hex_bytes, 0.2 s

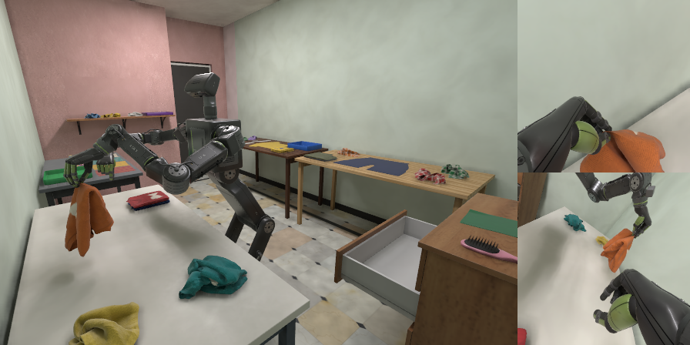R -764 364 1242, 5 99 -16, 38 -17 -91, 9, tips 15 30 124, 15 64 125, 7 43 74, -10 40 66, -22 39 59. L -659 269 862, -21 96 -17, 76 27 59, 0, tips 13 -40 124, 21 -51 126, 1 -51 125, -13 -47 122, -27 -49 110. Base. Camera 1370, -1 27 96, 100 2 0

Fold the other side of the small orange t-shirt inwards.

800805800800800800E748008008008008008008008008008008008008008008007FA7FF802800800800FF2800800800800800800800800800800800800800800800712604803
